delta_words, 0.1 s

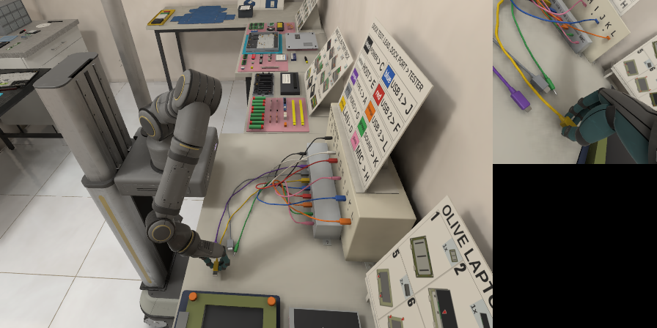R -121 743 415, 0 100 -5, 100 -1 -2, 9, tips 13 28 104, 20 49 106, 5 49 105. Base. Camera 776, -4 67 74, 100 5 0

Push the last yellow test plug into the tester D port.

R right 10 up 38 away 11 ccw 6 close 9t503521491i498489496m499490496 B500500500
